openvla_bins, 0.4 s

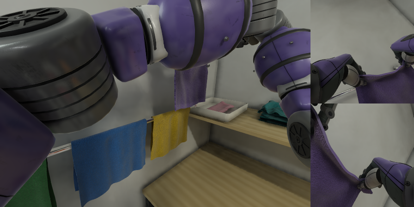R 211 -224 552, -21 30 93, -37 -90 21, 0, tips 15 37 126, 24 49 125, 4 48 126, -10 43 56. L 90 -192 428, -20 30 93, 37 90 -21, 0, tips 13 -38 126, 25 -48 125, 5 -50 126, -10 -43 56. Base. Head 0 15. Camera 1397, 0 -97 -26

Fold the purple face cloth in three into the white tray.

128 128 128 128 128 128 0 128 128 128 128 128 128 128 128 128 128 128 128 128 128 128 128 128 128 0 128 128 128 128 128 128 128 128 128 128 128 128 212 81 119 128 128
